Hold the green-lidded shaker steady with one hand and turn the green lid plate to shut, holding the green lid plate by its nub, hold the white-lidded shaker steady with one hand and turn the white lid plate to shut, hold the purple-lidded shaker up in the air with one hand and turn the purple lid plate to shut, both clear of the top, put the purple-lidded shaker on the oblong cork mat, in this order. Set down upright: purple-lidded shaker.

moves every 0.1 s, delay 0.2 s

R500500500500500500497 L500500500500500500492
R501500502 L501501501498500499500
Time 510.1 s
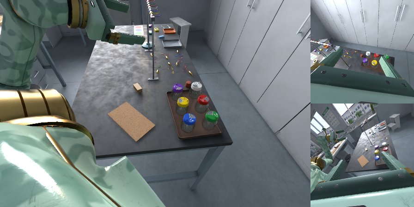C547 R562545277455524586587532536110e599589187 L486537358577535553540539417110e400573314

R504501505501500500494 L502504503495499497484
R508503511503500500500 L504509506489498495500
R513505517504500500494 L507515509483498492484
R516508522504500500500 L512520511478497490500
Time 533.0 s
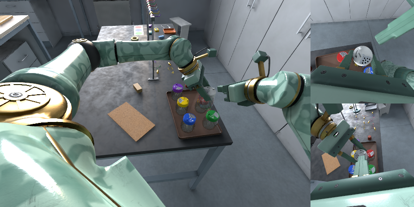C547 R555588353474562574594500533000e578570244 L553599355563574479469500405051e447556350

R499508512e489495509
R499507504e495501503
R500506500
R500504500
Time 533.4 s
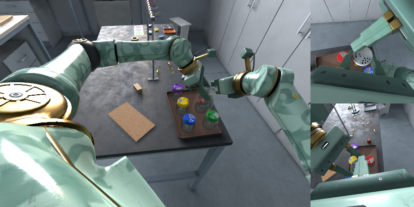C547 R554592361474562574595500532000e573567249 L553599355563574479469500405051e447556350

hold
hold
R500499499
hold
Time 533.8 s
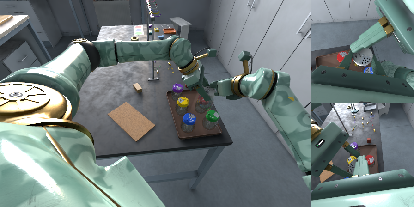C547 R554594362475561575595500532000e573567249 L553599355564574479469500405051e447556350

hold
R501499499
R502499498
R503499496
R504500494
R504500492
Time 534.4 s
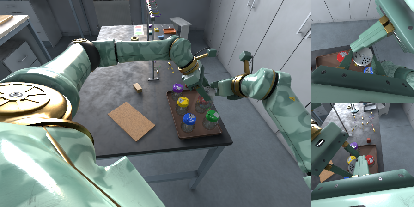C547 R554593361475561575595500532000e574568248 L553599355564574479469500405051e447556350

R503500490
R501500489
R499500489
R498500489
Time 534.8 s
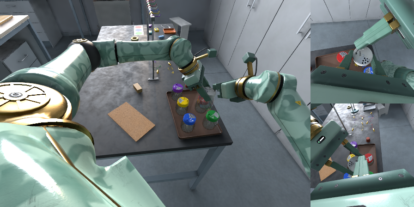C547 R556593358475561575595500532000e578570245 L553599354563574479469500405051e447556350

R496500490
R494500491
R492499493
R492499495
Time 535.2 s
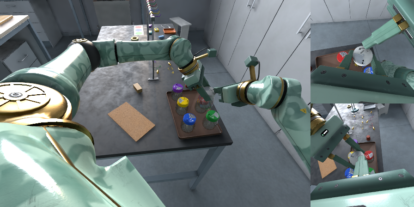C547 R555594353475561575595500532000e580572242 L553599355563574479469500405051e447556350

R492499498
R494499499
R495499499
hold
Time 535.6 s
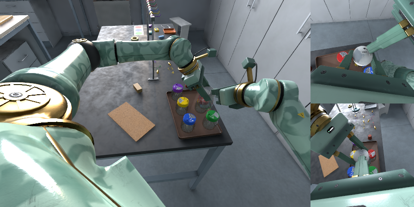C547 R552594352475561575595500532000e580573241 L553599355563574479469500405051e447556350

R497499499
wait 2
L501499500
R498497499 L501499501
R500493499 L502499507500497500500
R502488499 L502499515500494500500
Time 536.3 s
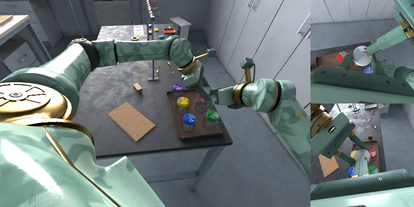C547 R551594352475562575595499532000e580573242 L552599355563574479469500405051e447556350

R505486499 L502500528501490501500
R505487498 L503500540501487501500
R504489497 L504500551501483501500
R504491496 L504500557501480500500
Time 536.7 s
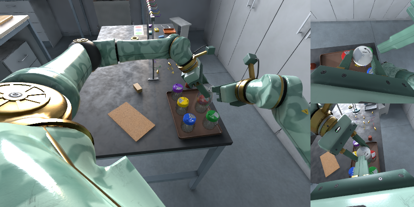C547 R553589352475561575595500532000e582570242 L554599364565575486479500402051e449556350

R505492493 L503504552501482500500
R506492490 L502511544501484499500
R506491488 L501528533501487499500
R506490488 L500542525501490499500
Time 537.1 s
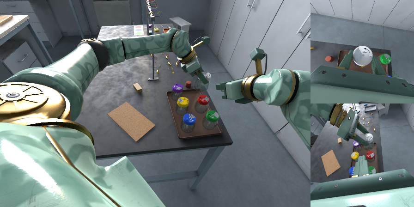C547 R555586349475561575595500532000e585569240 L556601386566575503505500400051e456557351

R506491489 L500545516501492500500
R506493490 L499539509501495500500
R503494492 L499529504501497500500
R502496494 L499519501
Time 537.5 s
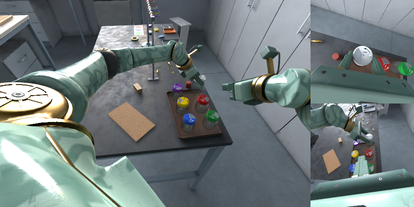C547 R558582344475561575595500532000e589569236 L557619396565575513519500402051e462565348

L499511500
R500499499 L499504499
R500499499 L500501499
hold
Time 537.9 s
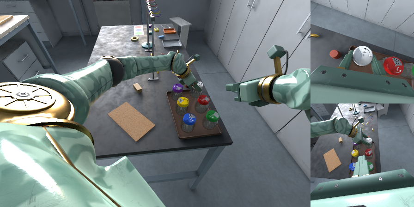C547 R559581343475561575595500532000e590568235 L556625397565574514520500402051e464568347

hold
hold
L499500499
L499502499
L499504499
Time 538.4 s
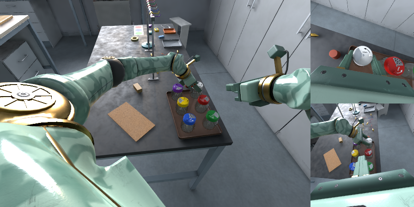C547 R559581343475562575595500532000e591568235 L557625397565575514520500402051e464568347

L500504500
L500503500
L500499499
hold
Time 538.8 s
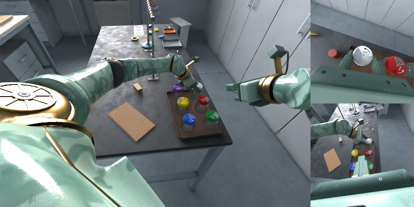C547 R559581343475561575595500532000e591568235 L557627397566574514520500402051e464569347

L500499500
hold
hold
hold
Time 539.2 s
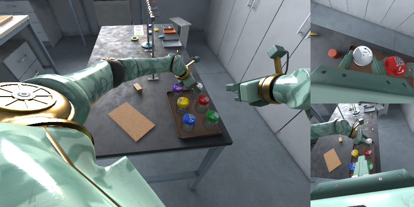C547 R559581343475561575595500532000e591568235 L557627397565575514520500402051e464568347

L500499500500500500518
hold
hold
hold
hold
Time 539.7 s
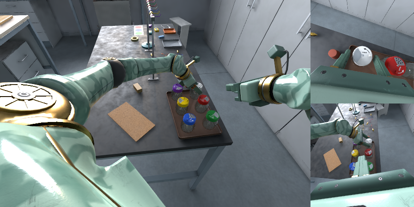C547 R559581343475561575595500532000e591568235 L557627397565575514520500402069e464568347

hold
R499500498500499500500 L496495499
R497500497499498499500 L491488498
R492501494498496498500 L485479497500500499500
R488501491497493498500 L479473495500500497500
R485502488496491497500 L472472494501500495500
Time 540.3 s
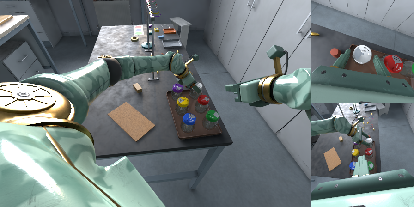C547 R557581341473563573594499535000e591568235 L553622396566574514520500402069e458566348

R483503487495489497500 L467477494502500492500
R482503487495488497500 L464488494502500489500
R482503487496488497500 L463499494502501487500
R483503486496488497500 L465505494502501486500
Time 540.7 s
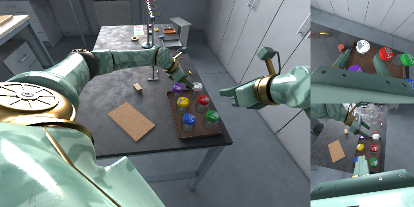C547 R550583336466569564587498549000e592565236 L540613394573566516521501402069e439562347

R483503486496488498500 L466507495503500486500
R485504488496489499500 L468507495503500487500
R487505490496490499500 L471508496502500488500
R489506491497491499500 L473509496502500488500
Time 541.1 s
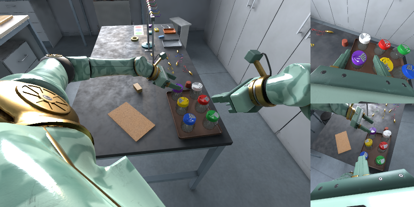C547 R543584331458573553577498564000e592563237 L525616392585550518521500402069e424564340

R490508492498492499500 L475510497503500487500
R493508494498494499500 L482510499503500488500
R496505496498496499500 L490509500502500490500
R499503498 L497505500501500493500
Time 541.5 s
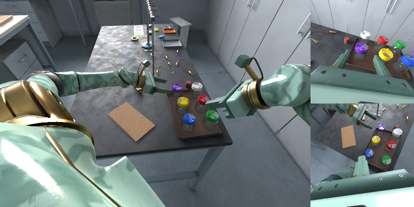C547 R539588328453576545569500572000e591563238 L515619391592534519521500402069e418574331

R500502499500499500500 L500502500
L501501500
L501500500
R500500500
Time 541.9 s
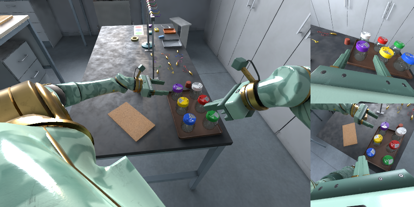C547 R539589327453577544568500574000e591563238 L515621391594528520520499402069e419579329

hold
L500499500501500499500
hold
L500500499
L501500499
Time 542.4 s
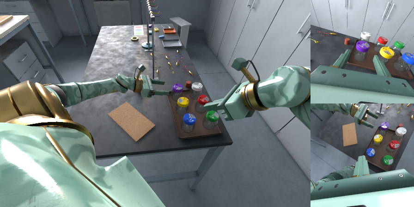C547 R539589327453577544568500574000e591563238 L515621392594527520521500402069e419580329

L504500500
L508501502
L514502503500500501500
L519504504
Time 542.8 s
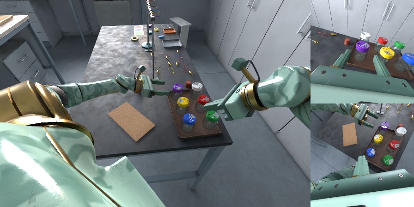C547 R539589327453577544568500574000e591563238 L516621392594527520520500402069e421581329

L521504505
L521505504
L518505503
L514504502
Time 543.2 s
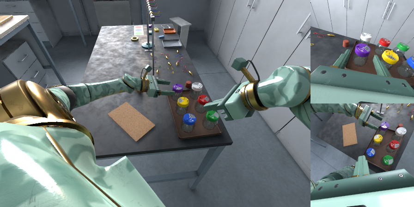C547 R539589327453577544568500574000e591563238 L524623394594527519520500402069e428583332

L509502502
L505501501
hold
hold
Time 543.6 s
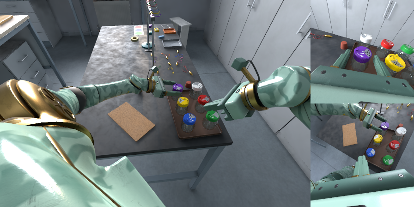C547 R539589327453577544568500574000e591563238 L530624395594528520520500402069e433585333

L500500499500500500470
hold
L500499500
hold
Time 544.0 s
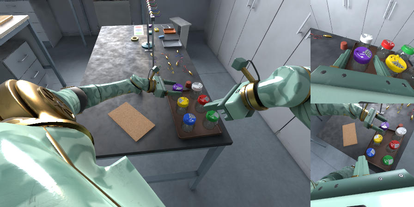C547 R539589327453577544568500574000e591563238 L530624395594528520520500402051e433585333

hold
hold
L500499499500500500510
L500499499500500500509
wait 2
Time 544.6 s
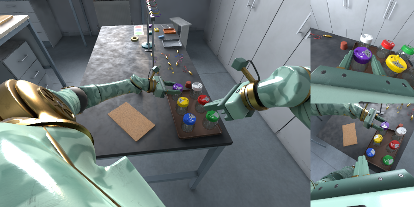C547 R539589327453577544568500574000e591563238 L530624395594528520520500402061e433585333

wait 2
L501500500
L503502501
L504503501
L503502500
